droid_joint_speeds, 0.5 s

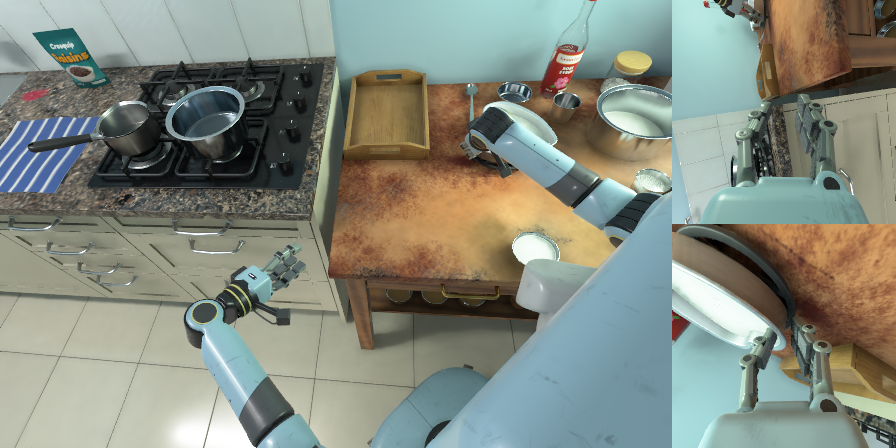R joints 7 24 91 -5 -75 16, 487 -498 52, 36 -46 -81, 30 88 -37, 20. L joints 17 4 75 74 -80 5, 513 67 116, 21 -92 -34, -8 33 -94, 34. Torso joints 535. Camera 118 175 792, 49 -27 -83, -63 -77 -12

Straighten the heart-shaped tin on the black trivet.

[0.00, 0.00, 0.00, 0.00, 0.00, 0.00, 0.88, 0.00, 0.00, 0.00, 0.00, 0.00, 0.00, 0.67, 0.000]
